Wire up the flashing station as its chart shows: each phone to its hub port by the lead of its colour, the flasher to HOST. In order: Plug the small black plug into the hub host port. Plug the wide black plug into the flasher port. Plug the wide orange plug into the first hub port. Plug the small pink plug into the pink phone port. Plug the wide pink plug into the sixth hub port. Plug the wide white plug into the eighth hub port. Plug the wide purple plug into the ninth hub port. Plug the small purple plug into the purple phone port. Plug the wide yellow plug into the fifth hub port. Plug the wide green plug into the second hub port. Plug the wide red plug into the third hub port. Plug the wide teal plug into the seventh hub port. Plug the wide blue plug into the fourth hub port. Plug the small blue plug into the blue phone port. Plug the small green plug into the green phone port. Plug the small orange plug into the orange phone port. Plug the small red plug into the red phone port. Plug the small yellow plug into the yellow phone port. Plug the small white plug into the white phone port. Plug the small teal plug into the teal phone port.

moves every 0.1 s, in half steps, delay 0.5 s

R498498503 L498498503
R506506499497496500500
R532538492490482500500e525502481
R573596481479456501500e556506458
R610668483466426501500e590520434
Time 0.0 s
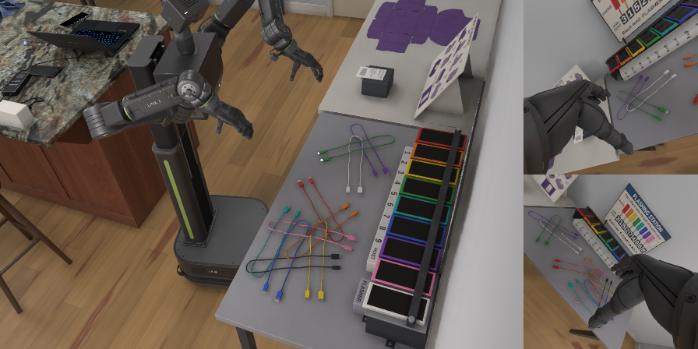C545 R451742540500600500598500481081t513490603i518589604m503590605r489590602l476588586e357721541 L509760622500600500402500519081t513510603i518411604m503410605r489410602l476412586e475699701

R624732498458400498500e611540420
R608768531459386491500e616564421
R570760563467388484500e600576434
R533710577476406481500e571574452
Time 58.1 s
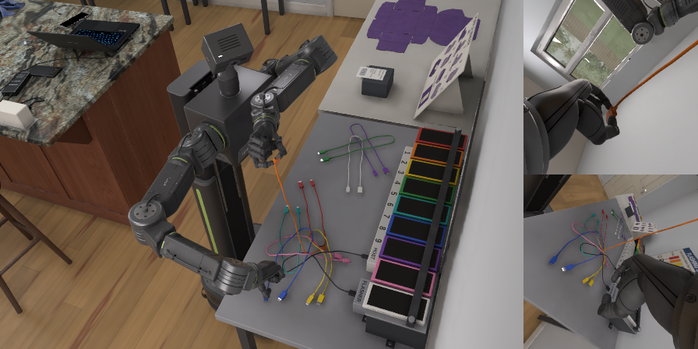C545 R474791435531594486540500592015t514520590i514559592m505536563r492534555l482533550e396748465 L485696460556488418582500557004t512472590i516449591m506462553r492463547l482465543e515705574

hold
hold
hold
Lt506476483
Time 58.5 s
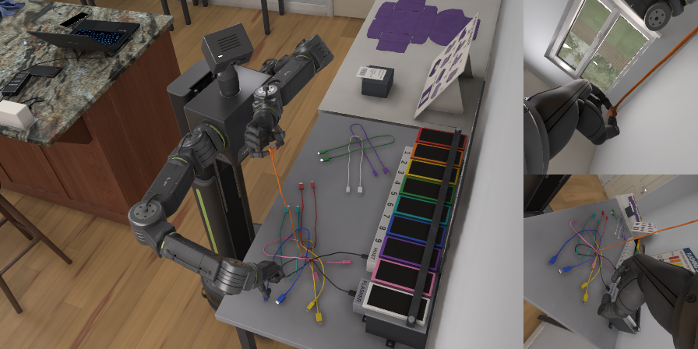C545 R474791435531594486540500592015t514520590i514559592m505536563r492534555l482533550e396748465 L484689458551483416585500552004t512472590i516449591m506462553r492463547l482465543e514704574

hold
hold
hold
hold
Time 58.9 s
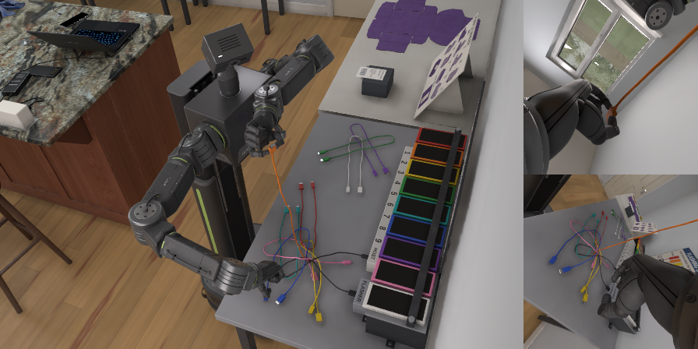C545 R474791435531594486540500592015t514520590i514559592m505536563r492534555l482533550e396748465 L484689458551483416586500552004t512472590i516449591m506462553r492463547l482465543e514704574

L501482511497500498500
L505466517494500498500
L507448523491500495500
L509438527489500494500
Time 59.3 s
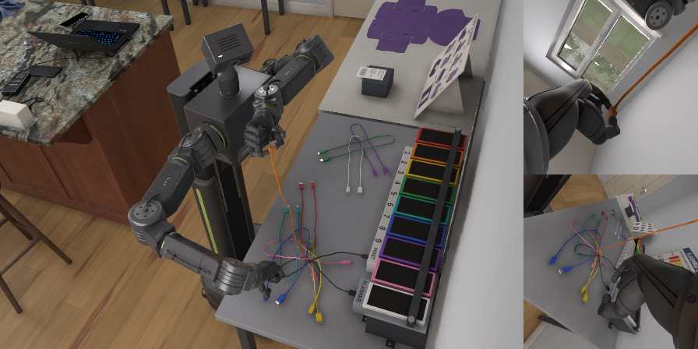C545 R474791435531594486540500592015t514520590i514559592m505536563r492534555l482533550e396748465 L484689458551483416586500552004t513473591i516449591m506462553r492463547l482465543e514704574

L511434529488500493500
L511432529488500493500
L511432529488500493500
L511432529488500493500
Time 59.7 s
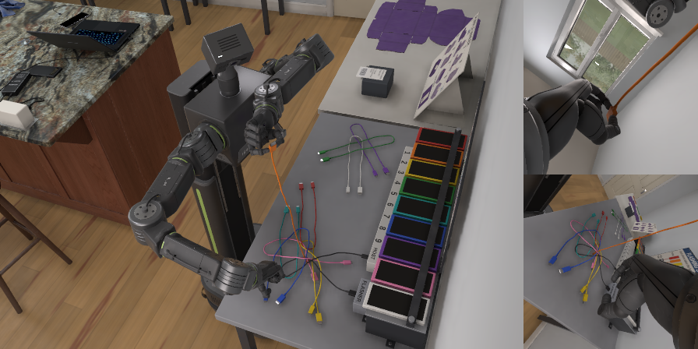C545 R474791435531594486540500592015t514520590i514559592m505536563r492534555l482533550e396748465 L484686459551481416586500552005t513473591i516449591m506462553r492463547l482465543e514703575

L509436527489500494500
L509446525489500494500
L504464518
hold
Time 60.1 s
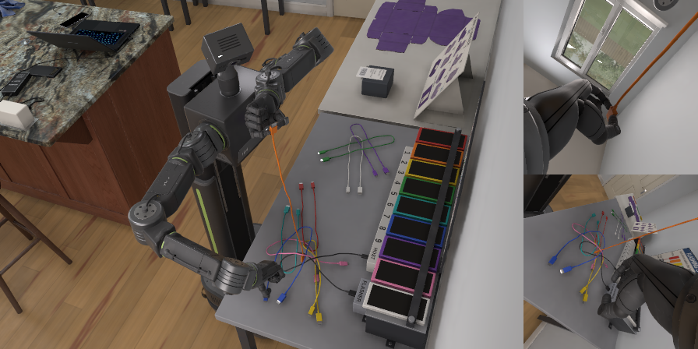C545 R474791435531594486540500592015t514520590i514559592m505536563r492534555l482533550e396748465 L486675463550473418586500552005t514473591i515449591m506462553r492463547l482465543e514700579

hold
hold
hold
hold
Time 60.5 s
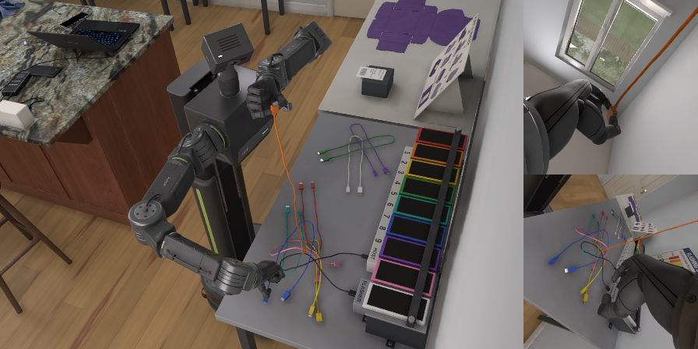C545 R474791435531594486540500592015t514520590i514559592m505536563r492534555l482533550e396748465 L488665467549467419586500552005t514473591i515449591m506462553r492463547l482465543e513697581

hold
L499498507
hold
hold
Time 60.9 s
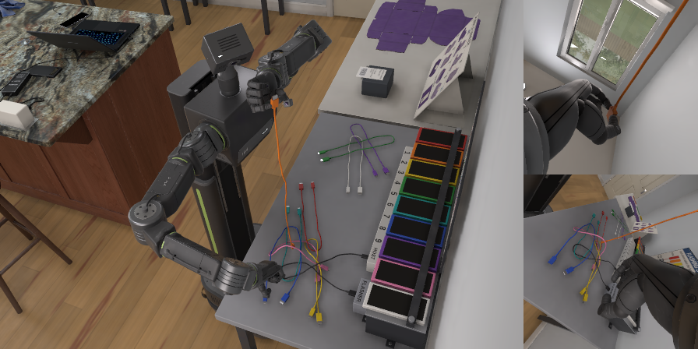C545 R474791435531594486540500592015t514520590i514559592m505536563r492534555l482533550e396748465 L488663467548466420586500552005t514473591i515449591m506462553r492463547l482465543e513697582

hold
hold
hold
hold
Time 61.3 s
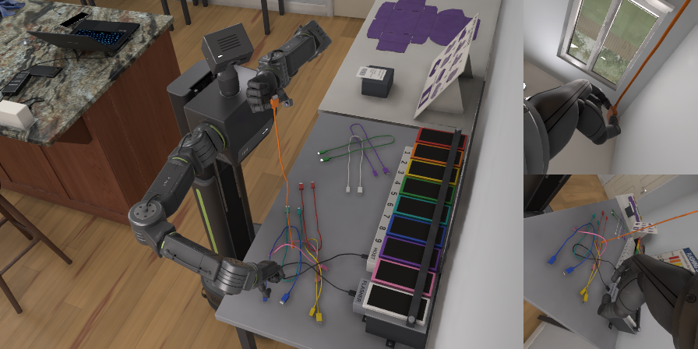C545 R474791435531594486540500592015t514520590i514559592m505536563r492534555l482533550e396748465 L488663467549466420586500552005t514473591i515449591m506462553r492463547l482465543e513697582

hold
hold
hold
hold
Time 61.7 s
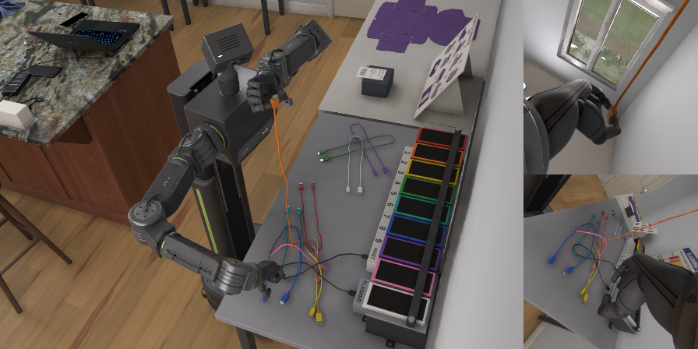C545 R474791435531594486540500592015t514520590i514559592m505536563r492534555l482533550e396748465 L488663467549466420586500552005t514473591i515449591m506462553r492463547l482465543e513697582

L506496515500496500500
L515494527500492500500e501486521
L527490544500486500500
L537488557500482500500
